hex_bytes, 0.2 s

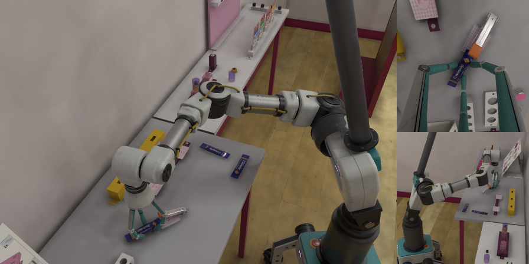R -193 926 585, 0 100 0, 49 0 -87, 38, tips 0 -22 200, 21 15 201, -23 16 202. Base. Camera 947, -3 68 74, 100 4 0

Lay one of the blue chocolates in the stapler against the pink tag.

7FA7F979E800800800BCB8007B97EE82E8187F37CE8187F4800800800
